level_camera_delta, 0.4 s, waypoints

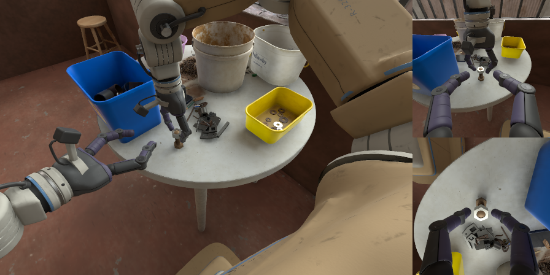R -81 389 355, 1 100 0, -65 1 76, 38, tips 0 -28 146, 0 27 147. L -140 302 252, 50 30 81, 85 0 -53, 44, tips 0 31 146, 0 -30 147. Camera 449, 0 76 65, 100 0 0

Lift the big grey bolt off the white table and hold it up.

R501499501500499500490t500504500i500496500 L500499500500500500501i500500500
